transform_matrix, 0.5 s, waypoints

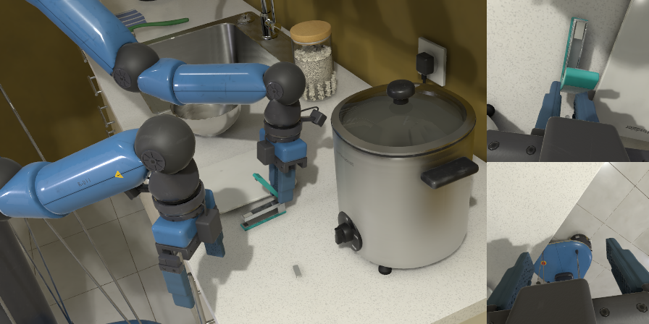R 616 -165 130, 0 0 -100, 0 -100 0, 94. L 621 144 45, -10 -11 -99, -77 64 1, 20. Camera 1003 -679 726, -40 73 -55, 91 38 -15
right matrix: 1.000 0.001 0.000 0.616 0.001 -1.000 0.000 -0.165 0.000 0.000 -1.000 0.130; gripper: 0.094
left matrix: -0.633 -0.767 -0.103 0.621 -0.758 0.641 -0.115 0.144 0.154 0.005 -0.988 0.045; gripper: 0.020

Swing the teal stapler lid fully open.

right matrix: 1.000 0.001 0.000 0.617 0.001 -1.000 0.000 -0.165 0.000 0.000 -1.000 0.130
left matrix: -0.631 -0.767 -0.114 0.622 -0.755 0.642 -0.135 0.144 0.177 0.001 -0.984 0.044; gripper: 0.038
